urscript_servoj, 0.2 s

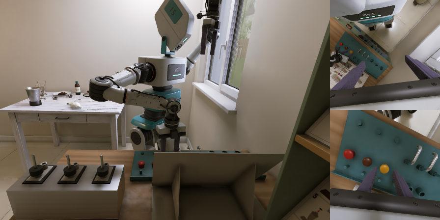R joints 65 78 -83 121 77 -79 79, 352 -346 62, 0 0 -100, 57 82 0, 51. L joints 144 13 -88 73 -40 114 -107, 320 40 546, 0 0 -100, 0 100 0, 128. Torso joints 393. Base. Camera 720 -933 539, -54 78 -33, 81 59 5
servoj([1.1426, 1.3543, -1.4415, 2.1203, 1.3377, -1.3705, 1.3871]) # right
rq_move(154) # right
servoj([2.5148, 0.2262, -1.5430, 1.2826, -0.6923, 1.9980, -1.8673]) # left
rq_move(0) # left
set_torso([0.393])
set_base([0.000, 0.000, 0.0000])

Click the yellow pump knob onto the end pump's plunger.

servoj([1.1292, 1.3535, -1.4472, 2.1145, 1.3262, -1.3547, 1.3857]) # right
set_base([0.000, 0.000, -0.0005])
